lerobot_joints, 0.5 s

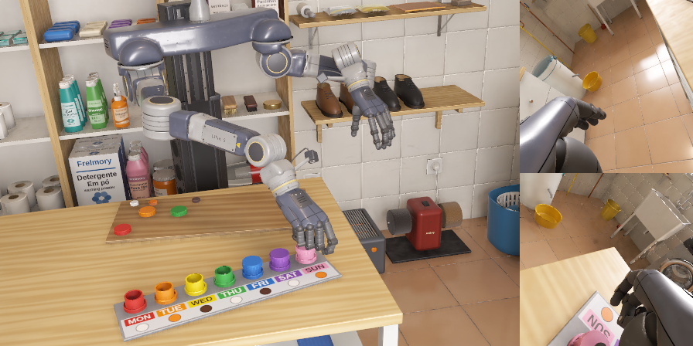R joints 6 87 -96 29 81 -45 19, 770 -92 39, 7 1 -100, 99 16 7, 30, tips 16 16 107, 16 78 108, 6 43 73, -10 40 63, -21 39 58. L joints 71 75 -70 116 61 -85 37, 463 279 112, 0 0 -100, -100 1 0, 96, tips 15 12 123, 21 -106 124, 4 -106 125, -13 -107 122, -28 -104 102. Torso joints 541. Base. Camera 1666 -649 691, -82 41 -40, 47 88 -7
{"right_j1.pos": 6.2, "right_j2.pos": 87.2, "right_j3.pos": -96.1, "right_j4.pos": 29.0, "right_j5.pos": 81.3, "right_j6.pos": -45.0, "right_j7.pos": 19.4, "right_grip.pos": 31, "right_thumb_x.pos": 16.1, "right_thumb_y.pos": 15.8, "right_thumb_z.pos": 107.0, "right_index_x.pos": 16.0, "right_index_y.pos": 78.2, "right_index_z.pos": 107.7, "right_middle_x.pos": 6.1, "right_middle_y.pos": 43.2, "right_middle_z.pos": 73.2, "right_ring_x.pos": -9.9, "right_ring_y.pos": 39.6, "right_ring_z.pos": 63.0, "right_little_x.pos": -21.2, "right_little_y.pos": 39.3, "right_little_z.pos": 58.1, "left_j1.pos": 71.2, "left_j2.pos": 74.9, "left_j3.pos": -70.2, "left_j4.pos": 116.4, "left_j5.pos": 61.0, "left_j6.pos": -85.1, "left_j7.pos": 36.8, "left_grip.pos": 100, "left_thumb_x.pos": 15.1, "left_thumb_y.pos": 12.0, "left_thumb_z.pos": 123.1, "left_index_x.pos": 21.1, "left_index_y.pos": -105.7, "left_index_z.pos": 124.2, "left_middle_x.pos": 4.0, "left_middle_y.pos": -106.2, "left_middle_z.pos": 125.3, "left_ring_x.pos": -12.5, "left_ring_y.pos": -106.9, "left_ring_z.pos": 121.5, "left_little_x.pos": -28.1, "left_little_y.pos": -104.4, "left_little_z.pos": 102.2, "t1.pos": 541.0, "forward.pos": 0.0, "left.pos": 0.0, "turn_left.pos": 0.0}

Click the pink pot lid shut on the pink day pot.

{"right_j1.pos": 3.8, "right_j2.pos": 84.5, "right_j3.pos": -94.8, "right_j4.pos": 23.9, "right_j5.pos": 81.4, "right_j6.pos": -42.7, "right_j7.pos": 16.3, "right_grip.pos": 31, "right_thumb_x.pos": 16.1, "right_thumb_y.pos": 15.3, "right_thumb_z.pos": 107.4, "right_index_x.pos": 15.5, "right_index_y.pos": 78.9, "right_index_z.pos": 107.5, "right_middle_x.pos": 6.1, "right_middle_y.pos": 43.3, "right_middle_z.pos": 73.8, "right_ring_x.pos": -9.9, "right_ring_y.pos": 39.6, "right_ring_z.pos": 65.0, "right_little_x.pos": -21.3, "right_little_y.pos": 39.2, "right_little_z.pos": 59.8, "left_j1.pos": 70.5, "left_j2.pos": 74.9, "left_j3.pos": -70.4, "left_j4.pos": 115.5, "left_j5.pos": 60.9, "left_j6.pos": -84.9, "left_j7.pos": 36.7, "left_grip.pos": 100, "left_thumb_x.pos": 15.1, "left_thumb_y.pos": 12.0, "left_thumb_z.pos": 123.1, "left_index_x.pos": 21.1, "left_index_y.pos": -105.7, "left_index_z.pos": 124.2, "left_middle_x.pos": 4.0, "left_middle_y.pos": -106.2, "left_middle_z.pos": 125.3, "left_ring_x.pos": -12.5, "left_ring_y.pos": -106.9, "left_ring_z.pos": 121.5, "left_little_x.pos": -28.1, "left_little_y.pos": -104.4, "left_little_z.pos": 102.2, "t1.pos": 540.5, "forward.pos": 0.0, "left.pos": 0.0, "turn_left.pos": 0.0}
